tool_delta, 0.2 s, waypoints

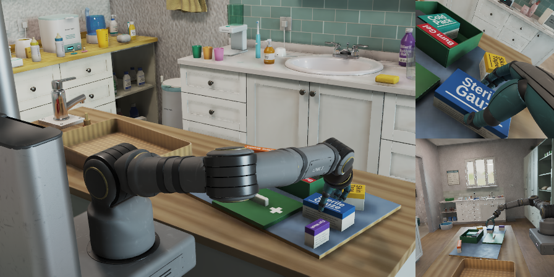R 278 599 1163, -23 94 24, 72 0 70, 53, tips 13 6 105, 17 71 106, 3 71 105. Base. Camera 657, -1 34 94, 100 3 0

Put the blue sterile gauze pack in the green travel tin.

R509501475499500501485t500504500i500497500m500498500
